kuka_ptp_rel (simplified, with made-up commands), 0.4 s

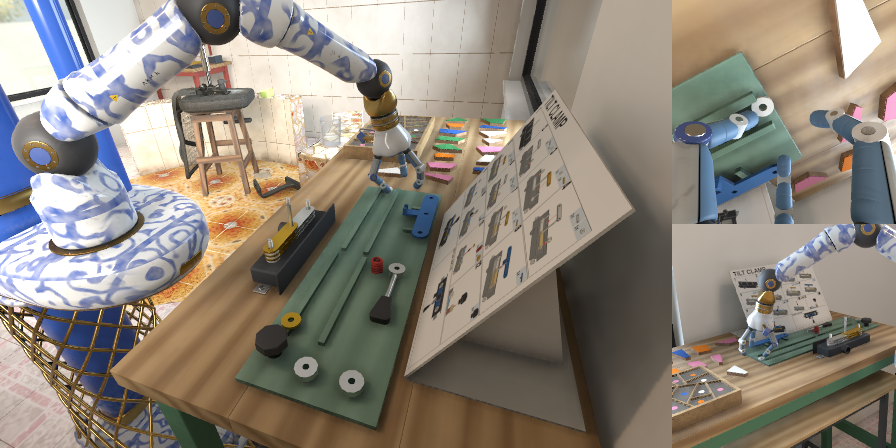R joints -31 53 19 71 -25 44 21, 553 423 882, 24 16 -96, 78 56 29, 66, tips 0 -41 144, 36 20 144, -36 21 144. Torso joints 521. Base. Camera 704 -356 1246, -34 79 -52, 93 36 -6

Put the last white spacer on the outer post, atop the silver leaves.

PTP_REL {A1 -0.22, A2 0.07, A3 0.02, A4 -0.47, A5 0.05, A6 0.38, A7 0.04}
GRIP(68.4)
